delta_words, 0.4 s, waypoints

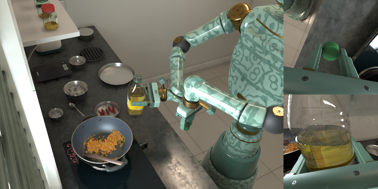R -2 852 942, -99 2 -14, -14 -25 96, 70. L 226 850 777, 1 100 0, -73 0 -68, 35. Camera 1107, 3 66 75, 100 -5 0

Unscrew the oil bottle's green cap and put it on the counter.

R left 59 up 27 away 11 tipaway 16 cw 5 tipleft 2 close 4 L right 5 down 100 near 12 cw 3 close 6
